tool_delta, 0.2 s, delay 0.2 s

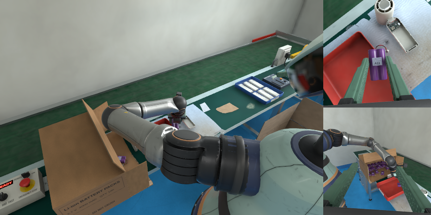R 425 369 581, -99 8 -8, -7 12 99, 80. L 54 715 744, -2 89 46, 100 4 -3, 35. Camera 823, -1 64 77, 100 2 0

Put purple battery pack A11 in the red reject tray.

R500500500 L446465534483496525465
